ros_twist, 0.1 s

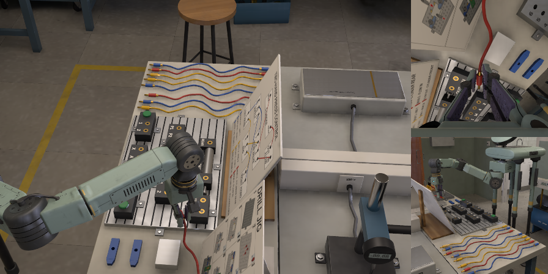R 767 -65 106, -6 5 -100, -92 -38 4, 12. Base. Camera 859 -942 1199, -2 73 -68, 100 2 -2

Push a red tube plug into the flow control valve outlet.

twist: {linear: {x: -0.044, y: 0.094, z: 0.060}, angular: {x: -0.78, y: -0.52, z: 1.00}}
gripper: {position: 0.000}
cmd_vel: {linear: {x: 0.000, y: 0.000}, angular: {z: 0.00}}
